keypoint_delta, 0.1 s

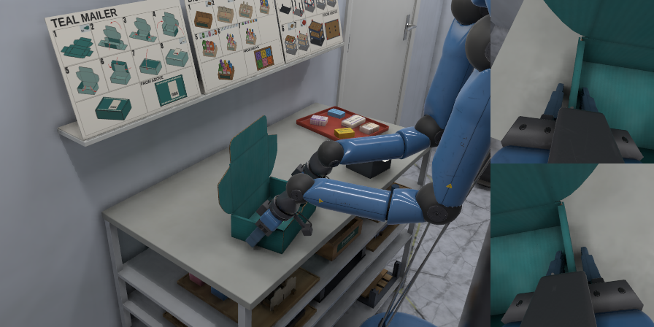R 148 814 1280, -43 84 32, 50 -7 87, 34. L 32 815 1067, -49 84 21, 49 7 87, 34. Base. Camera 840, 0 48 88, 100 0 0

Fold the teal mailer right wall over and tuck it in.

R500471503496497495497501494 L496476495502496512502502511 B501500500
